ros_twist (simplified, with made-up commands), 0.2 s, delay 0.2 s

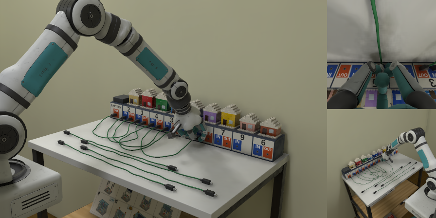R 760 -98 27, 53 0 -85, 68 59 43, 22, tips 0 14 125, -14 8 108, 11 15 147, 16 -19 81, -17 -5 147. Base. Camera -357 -831 504, 76 60 -27, 62 -78 2

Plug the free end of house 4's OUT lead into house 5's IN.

twist: {linear: {x: 0.000, y: 0.000, z: 0.000}, angular: {x: 0.00, y: 0.00, z: 0.00}}
gripper: {position: 0.027}
thumb: {thumb_x: 0.000, thumb_y: 0.000, thumb_z: 0.000}
index: {index_x: 0.000, index_y: 0.000, index_z: 0.000}
middle: {middle_x: -0.014, middle_y: -0.019, middle_z: -0.001}
ring: {ring_x: 0.000, ring_y: 0.000, ring_z: 0.000}
little: {little_x: 0.025, little_y: 0.007, little_z: -0.003}
cmd_vel: {linear: {x: 0.000, y: 0.000}, angular: {z: 0.00}}
